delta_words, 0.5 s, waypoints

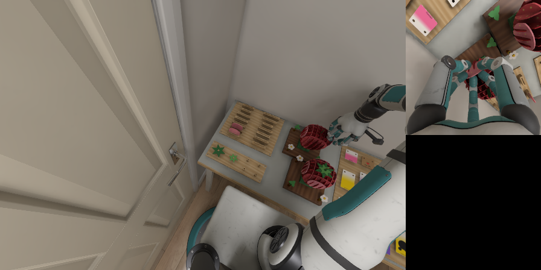R 595 677 372, -3 100 -6, -87 1 49, 22, tips 0 -21 146, 22 -4 146, 11 15 146, -11 14 146, -21 -5 146. Base. Camera 831, 0 87 50, 100 0 0

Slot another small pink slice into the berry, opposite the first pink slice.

R right 4 up 19 near 6 tipaway 3 cw 10 tipleft 1 open 1t500502501i497499501m500500500r500501501l502499500
